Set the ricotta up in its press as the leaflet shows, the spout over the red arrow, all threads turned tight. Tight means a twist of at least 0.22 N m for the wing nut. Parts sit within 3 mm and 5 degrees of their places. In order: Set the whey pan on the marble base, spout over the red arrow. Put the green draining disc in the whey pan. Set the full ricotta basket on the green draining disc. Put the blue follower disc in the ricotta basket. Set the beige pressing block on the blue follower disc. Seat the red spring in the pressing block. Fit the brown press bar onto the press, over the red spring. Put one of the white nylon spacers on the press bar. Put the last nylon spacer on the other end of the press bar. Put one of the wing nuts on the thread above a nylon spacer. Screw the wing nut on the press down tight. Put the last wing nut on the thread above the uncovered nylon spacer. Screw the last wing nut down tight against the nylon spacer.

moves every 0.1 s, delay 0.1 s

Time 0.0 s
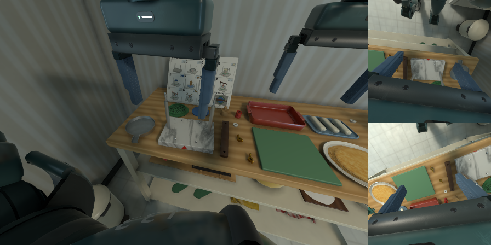C540 R560531305500600500406500535110e602489244 L493531294500600500406500535110e419491305 E520540

hold
R500498500 L500498500
R500491500e500491500 L500491500e500491500
R500483500e500482500 L500483500e500482500
R500476500e500477500 L500476500e500477500
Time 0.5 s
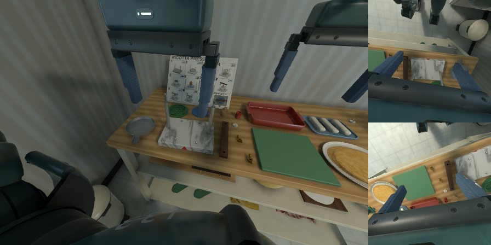C540 R560531305500600500406500535110e602489244 L493531294500600500406500535110e419490304 E520540

R500474500e499477500 L500474500e501477500
R500475500e499477500 L500475500e501477500
R500476500e500478500 L500476500e500477500
R500478500e500478500 L500478500e500478500
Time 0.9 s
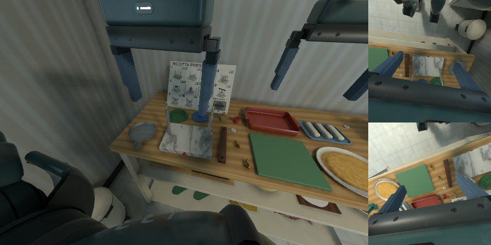C540 R560530305500600500406500535110e602489244 L493530294500600500406500535110e419490304 E520540

R500479500e500478500 L500478500e500478500
R500482500e501479500 L500483500e499479501
R500489500e502485500 L500490500e499484501
hold
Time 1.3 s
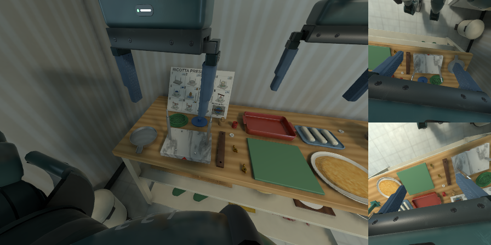C540 R560531305500600500406500535110e602489244 L493531294500600500406500535110e419490305 E520540

hold
hold
hold
hold
E491500
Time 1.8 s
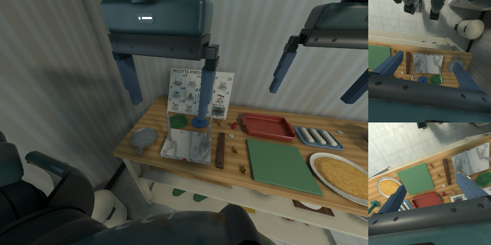C540 R560531305500600500406500535110e602489244 L493532294500600500406500535110e419491305 E520540

R500500500 E467499
E434497
E400496
E374495
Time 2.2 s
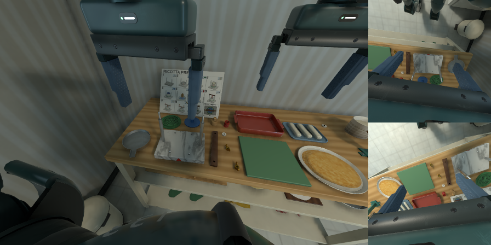C540 R548532314500600500402500521110e599489260 L483532292500600500402500520110e408491291 E511540

E361495
E363495
E380495
E411496
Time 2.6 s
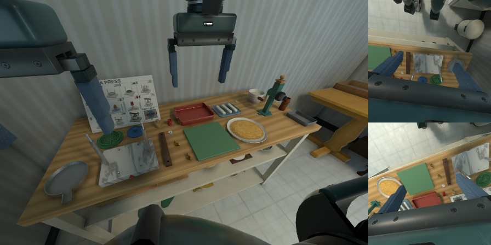C539 R495532327500600500406500465110e567490308 L451532274500600500406500465110e389491233 E479539

E448498
hold
hold
hold
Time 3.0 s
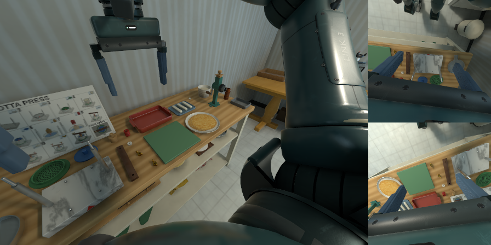C538 R472532323500600500417500444110e546490322 L442532261500600500417500444110e391491207 E465538

hold
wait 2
E504499
E522498
E553495
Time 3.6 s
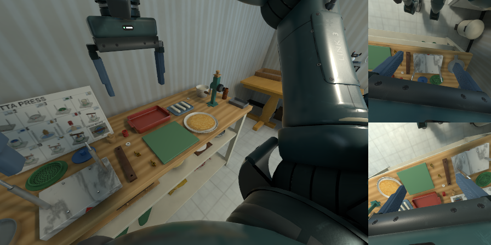C538 R473532323500600500416500445110e547490321 L442532262500600500416500445110e391491209 E466538

E588493
E615491
E627490
E620490
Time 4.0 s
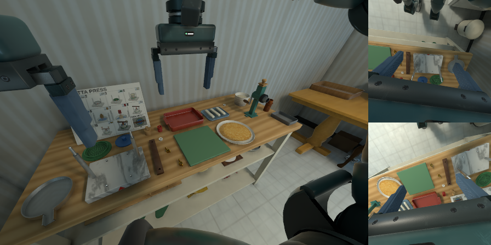C536 R514533325500600500401500484110e581491294 L461533282500600500401500483110e392492254 E490536

E596492
E560495
hold
hold
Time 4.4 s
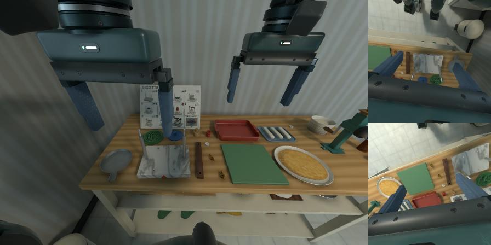C534 R544534315500600500401500516110e597491264 L480534291500600500401500516110e406493287 E509534

hold
hold
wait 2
L491511506500496500460
L480523513500492500460
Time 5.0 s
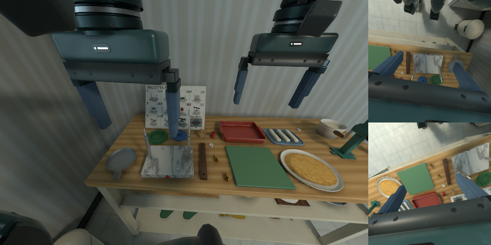C534 R545534315500600500402500518110e598491262 L480534291500600500401500517110e405494288 E510534

L471533520500488500460
L467537523500487500460
L466540523500486500460e469530494
L466540523500486500460e470530491
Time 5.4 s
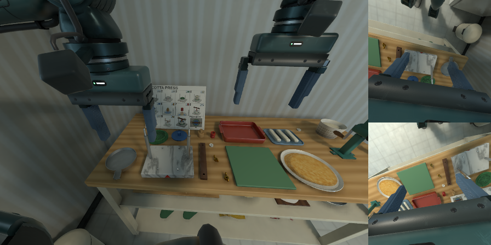C534 R545534315500600500402500518110e598492262 L468548300500600499400500500076e393505287 E510534

L466540523500486500460e473531491
L465540524500486500460e475532490
L465540524500486500468e478531489
L466539524501486500500
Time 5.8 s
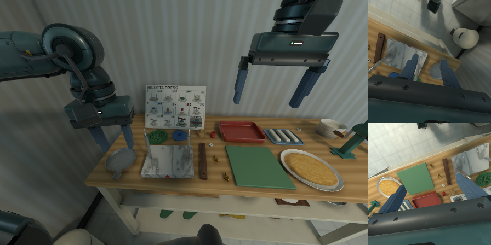C534 R545533315500600500402500518110e598491262 L454565310501600499402500479040e382518283 E510534

L466539524501486501500
L466540524501486501500
L466540524500486500500
L466540523500486500500
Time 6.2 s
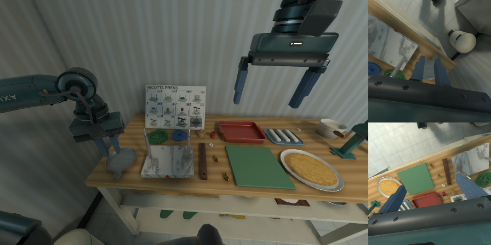C534 R545534315500600500402500518110e598491262 L440582319500600500408500460022e375530278 E510534

L465540524501485500500
L465539524501485500500
L466539524501486500500
L466540524500486501500
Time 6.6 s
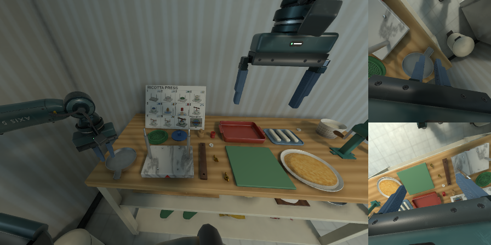C534 R545534315500600500402500518110e598491262 L425599329501600500419500441022e373537275 E510534

L466539524500486501500
L467538524501486500500
L471532520501488500500
L478525516501491500500
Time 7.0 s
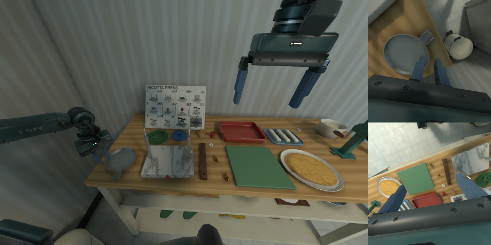C534 R545534315500600500402500518110e598491262 L411615339500600500432500426022e374540277 E510534

L488514509501495500500
L496505504
hold
hold
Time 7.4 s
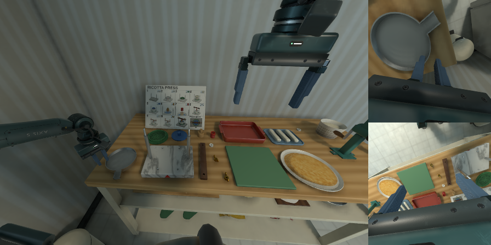C534 R545534315500600500402500518110e598491262 L406620342500600500437500422022e374540279 E510534

hold
hold
L500512499
L500524499
L500527499
